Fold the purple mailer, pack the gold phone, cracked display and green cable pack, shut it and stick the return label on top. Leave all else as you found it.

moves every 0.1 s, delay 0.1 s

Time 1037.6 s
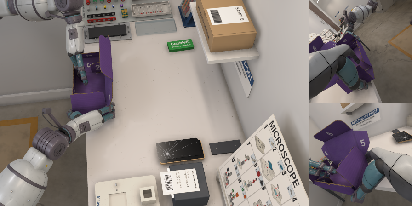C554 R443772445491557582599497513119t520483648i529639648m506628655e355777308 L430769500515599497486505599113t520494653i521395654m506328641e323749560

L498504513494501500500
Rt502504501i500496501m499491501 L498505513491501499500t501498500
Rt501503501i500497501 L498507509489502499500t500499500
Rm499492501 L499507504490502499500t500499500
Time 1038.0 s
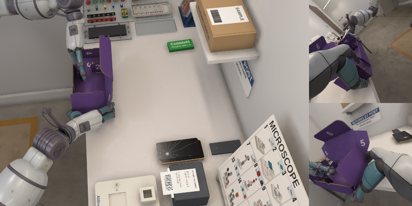C554 R443772445491557582599497513119t522482648i529638648m506628655e355777308 L429771504516598488488514598108t521490653i521395654m506328641e320751561

L500504497
L501501492500500500500
L502498490504499500500
L502497491506499500500
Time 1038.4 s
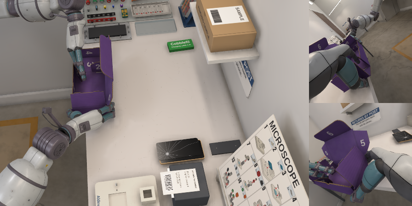C554 R443772445490557582599497513119t522482648i529638648m506628655e355777308 L429772502516597482489520597108t521490653i521395654m506328641e318753561

L501496492506499501500
Rt499503500 L501496492506499501500
L502496492506499501500e508491500
L502497492505500500500
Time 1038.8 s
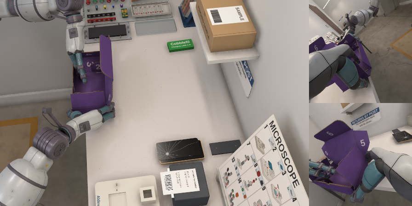C554 R443772445491557582599497513119t521482648i529638648m506627655e355777308 L429771499515598491487511599108t521490653i521395654m506328641e321751560

Rt500505501i500497501m500491501 L501497496503500500500
Rt499507502i500496502m500490501
hold
Ri500496502
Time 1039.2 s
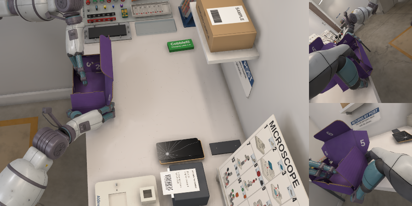C554 R443772445491557582599497513119t521482648i529638648m507627655e355777308 L430770498515599495487507599108t521490653i521395654m506328641e323749560

hold
Lt499500500i499491500
Rt500504501i500496501m499491501 Lt499500500i498488499
Ri500497501 Lt501500500i498486498
Rt500503501 Lt501500500i498487498
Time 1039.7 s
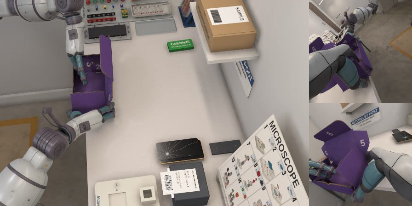C554 R443772445491557582599498513119t521482648i529638648m507627655e355777308 L430770498515599495487507599113t521490653i520387654m506328641e323749560

Rt499504501 Li499492499
Li501501501
Li502509502
Lt500499500i502510501
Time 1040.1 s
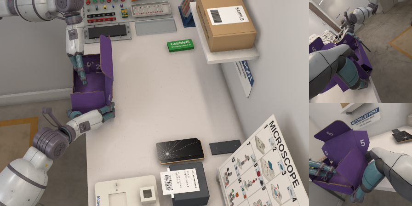C554 R443772445491557582599498513119t522482648i529638648m506627655e355777308 L430770498515599495487507599117t521491653i519379653m506328641e323749560

hold
Li500503500
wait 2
L500500500499500500500
L500496501490501498500
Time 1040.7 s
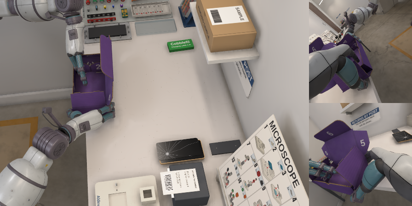C554 R443772445491557582599498513119t522482648i529638648m506627655e355777308 L430770498515599495487507599112t521490653i520388654m506328641e323749560

L501492504480502496500
L501492506476503495500
L501492507475504494500
L501492506475504494500
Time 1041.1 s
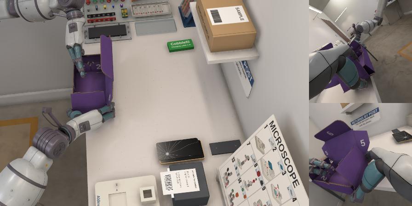C554 R443772445491557582599498513119t522482648i529638648m506627655e355777308 L430766499520592468491535593112t521490653i520388654m506328641e318755560

L501493507475504494500
L501494506476505494500
L502495504478505494500
L506495498486503495500e507513486
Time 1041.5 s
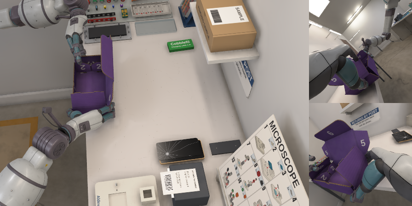C554 R443772445491557582599498512119t522482648i529638648m506627655e355777308 L431762500525573436501566575113t522491653i520388654m506328641e316765554

L509495491493502497500e510504491
L510495487499501498500
L509499486503500499500
L505500491503500499500
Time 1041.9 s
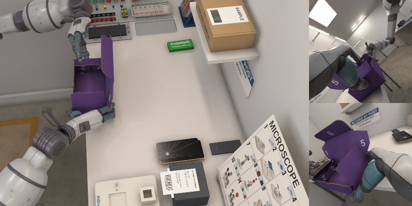C554 R443772445491557582599498512119t522482648i529638648m506627655e355777309 L434760496526566430506572570113t522491653i520388654m506328641e319768549

Rt497504500i501497501
hold
hold
Rt498506502i500496502m500490501 L501500499
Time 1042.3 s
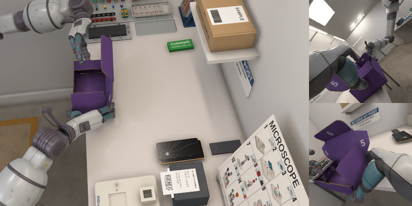C554 R443772445491557582599498512119t522482648i529637648m506627655e355777309 L435760495527567431506570571113t522491653i520388654m506328641e321768549

Rt498509502i500494502m500488501 Lt499489500i501502500m499526512
L501501500i501506500m500588504
Rt498508502i500495502m500489501 L501502502i501509500m502612461
Rt498506501 L501502502i500510500m503585439
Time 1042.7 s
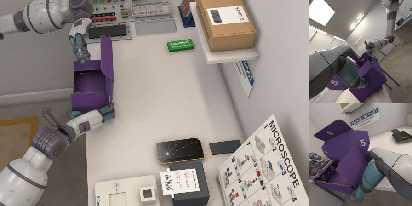C554 R443772445491557582599498512119t522483649i529636648m507628655e355777308 L435760495527567431506570571076t522485653i521392654m505386654e321768549

L501502501500501500500i500510500m503534448
Ri501496502m499489501 L501502501i500511500
L502502502i501511500
L502502502t500491500i501503500m500501498
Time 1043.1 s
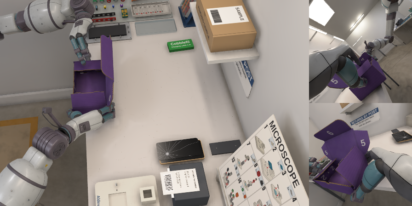C554 R443772445491557582599498512119t522483649i529638648m507628655e355777308 L435761496526568431507570571037t522482653i522405654m508445594e321768549

L501502502m500500497
Rt498505501i500496502m499490501 L501502502t500490500i500501500m500500497
Rt498504501 L501502502500501500500t500492499m500500497
L501502502t500493499i500504500
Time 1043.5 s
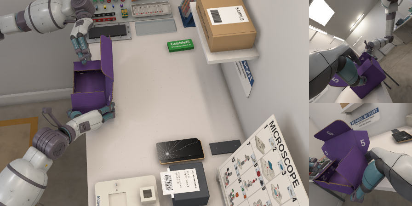C554 R443772445491557582599498513119t521483648i529639648m506628655e355777308 L436761497526567431507570571029t522476653i522408654m509445590e322767548

L501503502t500493499i500504500
Rt499504501m500491501 L501502502t500494499m500500499
Rt499503500i500496501 L501502502t500494499i500503499
Rm500492500 L501502502t499502500i499500500m500500503
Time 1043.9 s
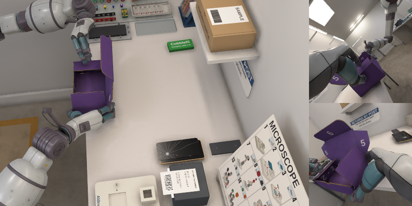C554 R443772445491557582599498512119t521482648i529639648m506628655e355777308 L436762498526567431507570571021t523470653i522412654m509446589e322767548

Ri500497501 L501502502t498504501m500500503
Rt499505502i500497502m499490501 L501501501t498505501
Rt499507502i500496502m499489501 Lm500500502
Rm499490501
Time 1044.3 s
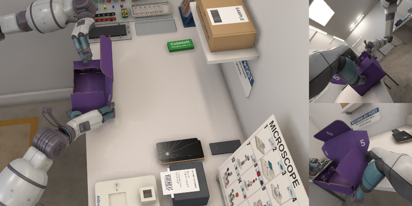C554 R443772445491557582599497513119t521482648i529638648m507627655e355777308 L436763499526567431507570571025t521474653i522411655m509446591e322767548

Rt499505501i500496501m499491501
Rt499503501i500498501m500493501 Li500501500
Rt499502500m500492501 L500501499504499501500t500499500i501504500
L500501498508498502500
L499501497511497502500i499500500
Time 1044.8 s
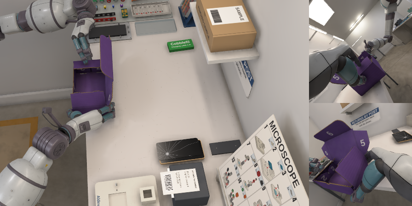C554 R443772445491557582599497513119t521482648i529639648m507628655e355777308 L436763498526569432507568573025t521474653i522412655m509446593e322767549

L499501497511496502500t501493499i500504499m500500499
Rt499504501i500496501 L499501497511496502500m500500498
Rt500505501 L500501498511497502500t501493499i501505499m500500497
Rt500506502m499491501 L501502498511497502500
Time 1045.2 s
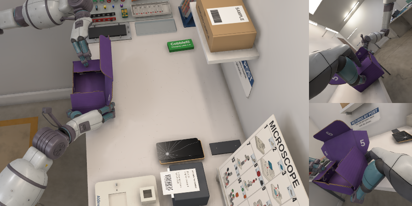C554 R443772445491557582599497513119t521481648i529638648m507627655e355777308 L436764498526580446501556583021t522471653i523415654m509446592e321763553

Rt500507502i500496502m499490501 L502503497511497502500t500495499m500500498e501486509
Rt500508502m499489501 L502504497513496503500
Rt500507502 L502507496515496503500
Rt501505502i500496502m500489501 L503511496517496503500
